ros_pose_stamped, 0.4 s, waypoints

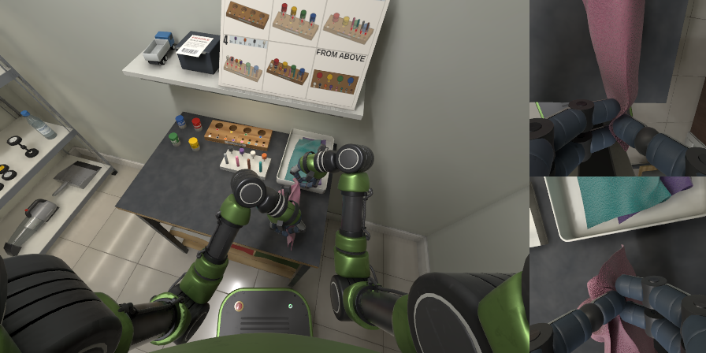R 499 -126 142, 16 16 -97, -36 -91 -21, 0, tips 0 -3 141, 12 7 144, -12 8 145. L 323 -74 142, -6 -20 -98, -26 -94 21, 0, tips 0 5 141, 12 -7 144, -12 -7 144. Base. Head 0 57. Camera 102 -1 787, 54 0 -84, 0 -100 0
right_pose: {position: {x: 0.4987, y: -0.1263, z: 0.1418}, orientation: {x: -0.975, y: 0.192, z: -0.063, w: 0.094}}
right_gripper: {position: 0.0000}
right_thumb: {thumb_x: 0.0000, thumb_y: -0.0034, thumb_z: 0.1408}
right_index: {index_x: 0.0115, index_y: 0.0070, index_z: 0.1445}
right_middle: {middle_x: -0.0115, middle_y: 0.0080, middle_z: 0.1448}
left_pose: {position: {x: 0.3226, y: -0.0737, z: 0.1423}, orientation: {x: 0.985, y: -0.135, z: -0.015, w: 0.105}}
left_gripper: {position: 0.0000}
left_thumb: {thumb_x: 0.0000, thumb_y: 0.0053, thumb_z: 0.1410}
left_index: {index_x: 0.0115, index_y: -0.0068, index_z: 0.1441}
left_middle: {middle_x: -0.0115, middle_y: -0.0072, middle_z: 0.1443}
base: {forward: 0.0000, left: 0.0000, turn_left: 0.000}
head: {pan: -0.001, tilt: 1.000}

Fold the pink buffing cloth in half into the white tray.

right_pose: {position: {x: 0.4998, y: -0.1255, z: 0.1431}, orientation: {x: -0.973, y: 0.196, z: -0.065, w: 0.104}}
right_thumb: {thumb_x: 0.0000, thumb_y: 0.0115, thumb_z: 0.1326}
right_index: {index_x: 0.0115, index_y: -0.0078, index_z: 0.1372}
right_middle: {middle_x: -0.0115, middle_y: -0.0077, middle_z: 0.1374}
left_pose: {position: {x: 0.3236, y: -0.0722, z: 0.1439}, orientation: {x: 0.985, y: -0.136, z: -0.015, w: 0.105}}
left_gripper: {position: 0.0002}
left_thumb: {thumb_x: 0.0000, thumb_y: -0.0101, thumb_z: 0.1322}
left_index: {index_x: 0.0115, index_y: 0.0068, index_z: 0.1376}
left_middle: {middle_x: -0.0115, middle_y: 0.0062, middle_z: 0.1380}
base: {forward: 0.0001, left: -0.0002, turn_left: -0.001}
